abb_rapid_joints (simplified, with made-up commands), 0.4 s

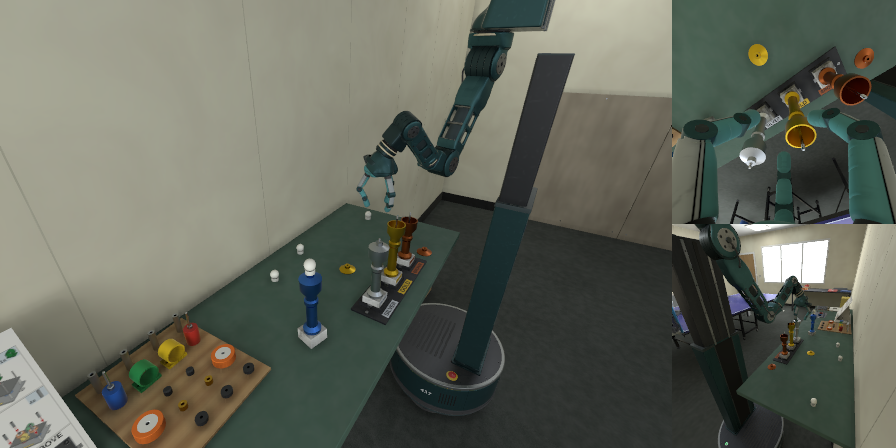R joints -75 24 108 -26 -102 -142, 227 412 287, -7 3 -100, -90 -44 6, 64, tips 0 -40 152, 35 20 152, -36 21 153. Torso joints 839. Base. Camera -158 1252 697, 48 -74 -47, -83 -55 1
MoveAbsJ [-74.9,23.6,107.8,-25.6,-102.0,-142.0], v10, fine, tool0;
g_MoveTo 64.5;
Set_thumb [0.0,-40.3,151.9];
Set_index [34.8,20.1,151.9];
Set_middle [-35.6,20.6,152.8];
Set_torso [838.7];
Set_base [0.0,0.0,0.0];

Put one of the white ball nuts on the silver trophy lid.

MoveAbsJ [-66.8,20.0,104.2,-28.2,-101.5,-132.7], v200, fine, tool0;
g_MoveTo 64.2;
Set_thumb [0.0,-39.7,151.9];
Set_index [34.3,20.1,151.9];
Set_middle [-35.8,20.1,152.9];
Set_base [-0.3,0.0,0.0];
